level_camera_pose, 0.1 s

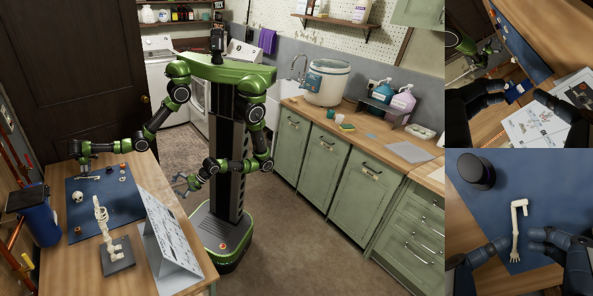R -797 1009 1215, 1 100 -1, 21 -1 -98, 24, tips 0 -21 129, 12 20 130, -12 20 130. L -240 924 1013, -95 29 7, 19 77 -60, 40, tips 0 29 129, 12 -28 131, -12 -28 131. Base. Camera 1069, 1 55 83, 100 -2 0
R301752554501600499521499402024t500500500i500500500m500500500 L440731503405529507519577440040t500500500i500500500m500500500 B500500500

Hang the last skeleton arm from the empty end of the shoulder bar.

R300755556500600499518499402025 Li500499500
